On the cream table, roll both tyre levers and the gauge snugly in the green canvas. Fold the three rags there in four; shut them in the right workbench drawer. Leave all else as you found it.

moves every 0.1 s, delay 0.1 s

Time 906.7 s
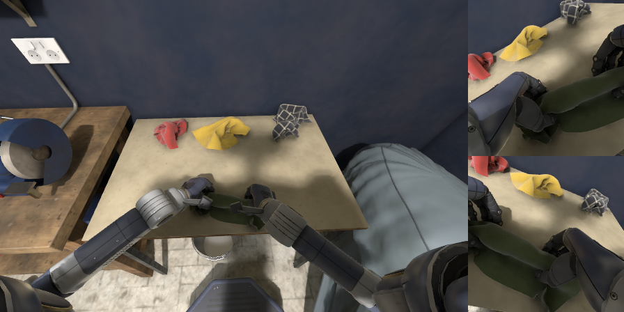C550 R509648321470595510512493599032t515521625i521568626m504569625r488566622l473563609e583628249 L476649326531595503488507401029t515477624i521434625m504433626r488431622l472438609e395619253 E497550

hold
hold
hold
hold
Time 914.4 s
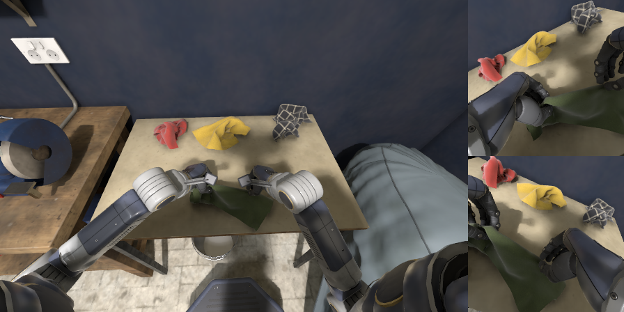C550 R511633327469595500501501600001t516541622i521555624m504559624r488562622l472557609e567634256 L478632329531595500499500400000t515459622i520444624m504444624r488438621l472444609e400618267 E497550

Rt499498502i500499501m500497501r500495500 Lt502488496l500502500
Rt500504500i500495500m500495500r500495500 Li500509497m500504499
Rt500505500i500494500m500495500r500495500
Rt500505500m500495500r500495500 Lt502487495m500505498l501501500
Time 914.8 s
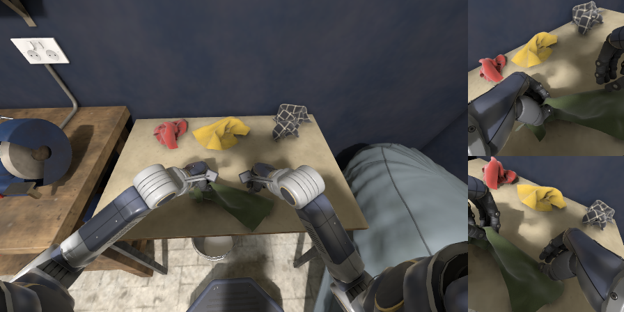C550 R511632327469595499500501600001t515539624i521554626m504555625r488556622l472553609e567634257 L478632329531595500500500400000t515459622i521444625m504444625r488439621l472446609e400618267 E497550

Ri500497499m500498500r500496500 Li499510496
Rt501509497i500494498m500497499 Ll500501500
Rt502516494i499490496m500496498 L499503499m501505498
Rt501510497i500493498m500497499 L498507498500501500500
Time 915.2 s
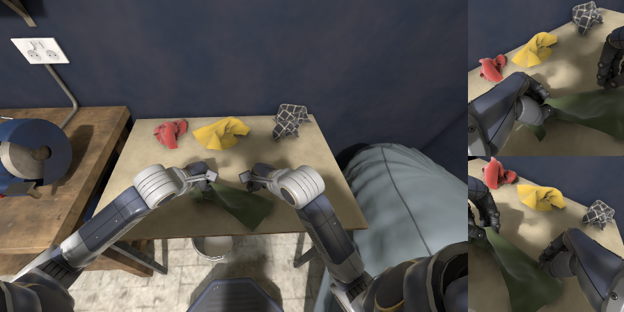C550 R511632327469595499500501600000t515542624i521552626m504551625r488551622l472553609e567634257 L478632329531595500500500400000t515459622i521444625m504445625r488439621l472447609e400618267 E497550

Rt501503499i500496499m500499500 L498509498500502500500
L498510498500502500500
Rt501501499i500497499 L498511498500502500500
L498511498
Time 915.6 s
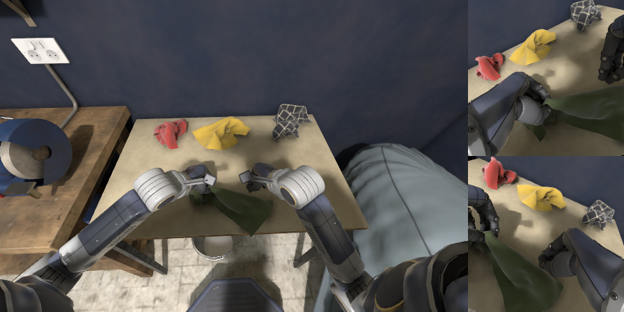C550 R511632327469595499500501600000t515542624i521551626m504550625r488551622l472553609e567634257 L477637328531595499497500400000t515459622i521444625m504445625r488439621l472447609e399619262 E497550

Rt500503499 L498510497501501500500
Rt501505498 L498510497500502500500
Rt501505499 L498509498
L499507499
